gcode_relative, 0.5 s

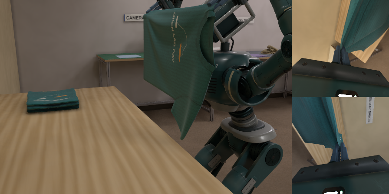R 269 -320 1311, 82 0 -57, 57 0 82, 4. L 280 314 1316, 81 0 -58, -58 0 -81, 4. Base. Camera 784 1180 1269, -30 -92 -24, -95 31 -1

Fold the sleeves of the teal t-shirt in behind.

T1 G91 G1 X0.4 Y0.5 Z-26.2 A0.1 B2.4 C0.1 S1.7
T2 G91 G1 X-0.5 Y-0.4 Z-25.8 A-0.1 B2.4 C-0.1 S1.3
